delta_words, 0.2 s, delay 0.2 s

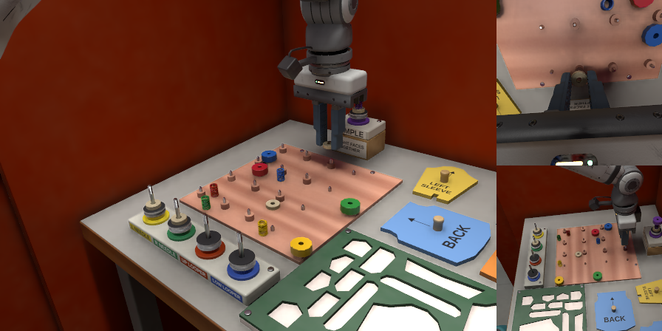R 110 313 696, -1 100 0, -71 -1 71, 21. Base. Camera 368, -4 45 89, 100 9 0

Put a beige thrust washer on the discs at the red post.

R left 51 up 31 near 60 tipaway 0 close 8 B500500500
